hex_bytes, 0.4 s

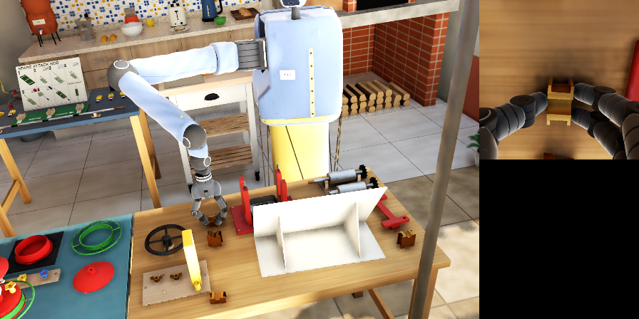R -219 1015 1240, 2 100 -9, 99 -1 13, 27, tips 0 -25 176, 15 25 177, -15 25 178. Base. Camera 1039, -6 52 85, 99 11 0

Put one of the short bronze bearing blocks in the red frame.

800800800800800800EFC8008107F58007E98038007E3807800800800
